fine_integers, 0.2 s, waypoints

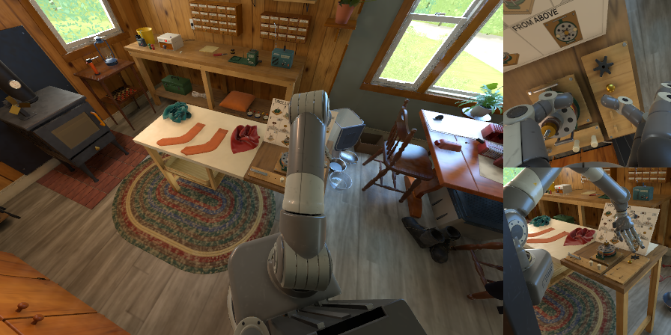R 617 -393 102, 6 -11 -99, -86 -51 1, 45, tips 0 -35 158, 30 123 158, 0 33 160, -30 123 159. Base. Camera 13 137 894, 59 -16 -79, -26 -97 0
61708,-39322,10156,26669,-15228,1609,4524,0,-3542,15771,3034,12334,15827,0,3312,16042,-3034,12268,15886,0,0,0

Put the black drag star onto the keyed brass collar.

60995,-42975,7303,26359,-16501,701,4535,0,-3538,15780,3034,12580,15651,0,3323,16033,-3034,12519,15642,1,-2,1
